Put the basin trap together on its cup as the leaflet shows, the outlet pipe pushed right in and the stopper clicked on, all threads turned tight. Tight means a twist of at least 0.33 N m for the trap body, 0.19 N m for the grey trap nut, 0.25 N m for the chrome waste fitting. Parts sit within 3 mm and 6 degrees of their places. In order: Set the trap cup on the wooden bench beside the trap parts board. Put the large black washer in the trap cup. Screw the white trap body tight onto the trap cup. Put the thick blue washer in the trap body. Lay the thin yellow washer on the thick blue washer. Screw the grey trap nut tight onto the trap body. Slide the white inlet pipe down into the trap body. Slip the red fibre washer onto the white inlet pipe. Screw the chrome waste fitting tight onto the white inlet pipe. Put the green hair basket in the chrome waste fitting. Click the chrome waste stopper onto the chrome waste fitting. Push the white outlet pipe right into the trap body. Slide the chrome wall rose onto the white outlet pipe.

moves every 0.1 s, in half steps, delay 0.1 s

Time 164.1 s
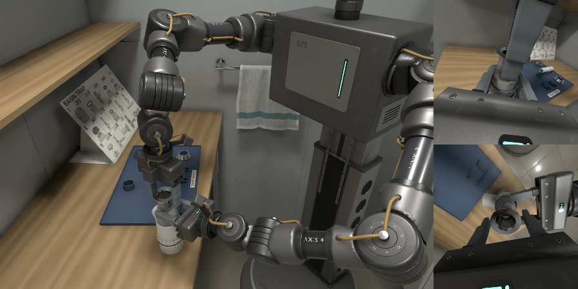C532 R464638406500600500583500444069e465549464 L462646407416514553554500584047e571610344

R499448504500498500500e505454507
R498424520500490500500e502426525
R496420544500478500500e491422547
R490452577500462500500e470446576
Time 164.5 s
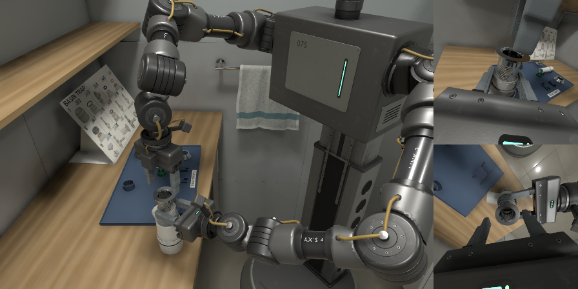C532 R464629407500600500584500446069e466541466 L462646407417514553554499584047e571610344

R485494605500452500500e454474595
R479528616500450498500e449500600
R474542617500454498500
R473550613502456498500
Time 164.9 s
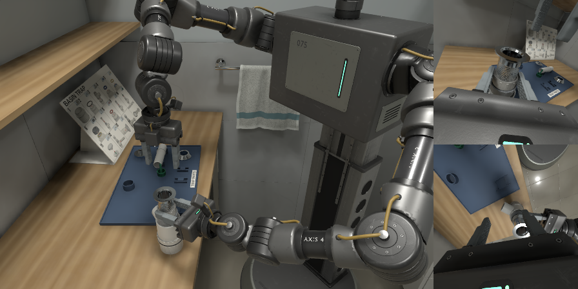C532 R460627429500600500598500478069e458534484 L462646407417514553554500584047e571610344

R474552609502458500500
R472556609500460500500
R470556608500462500500
R470556608500464500500
